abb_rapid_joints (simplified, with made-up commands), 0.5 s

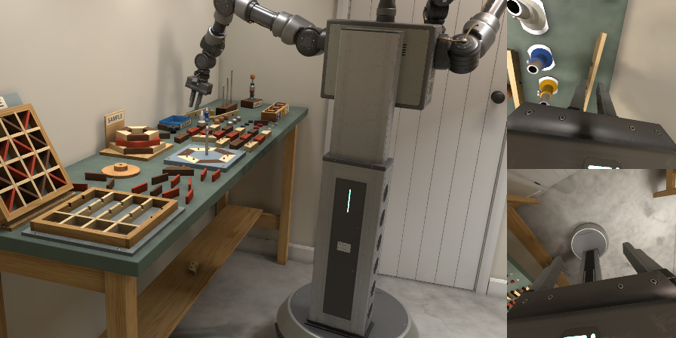R joints 134 21 -99 129 -67 36 -158, 368 -120 303, 0 0 -100, 0 -100 0, 110. L joints -1 114 -68 88 -21 10 89, 169 827 52, 0 26 -96, 1 96 26, 20. Torso joints 771. Base. Camera -1799 -400 505, 86 40 -30, 44 -90 5
T_ROB_R: MoveAbsJ [134.3,20.7,-99.2,129.0,-67.4,36.1,-157.7], v10, fine, tool0;
T_ROB_R: g_MoveTo 110.0;
T_ROB_L: MoveAbsJ [-1.1,114.2,-67.8,88.4,-21.2,10.4,89.3], v10, fine, tool0;
T_ROB_L: g_MoveTo 19.8;
Set_torso [771.0];
Set_base [0.0,0.0,0.0];

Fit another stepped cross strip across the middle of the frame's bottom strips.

T_ROB_R: MoveAbsJ [134.3,20.8,-99.2,129.1,-67.4,36.1,-157.7], v10, fine, tool0;
T_ROB_L: MoveAbsJ [-2.0,109.5,-67.3,84.0,-21.0,9.8,88.0], v80, fine, tool0;
Set_base [-0.1,0.0,0.0];
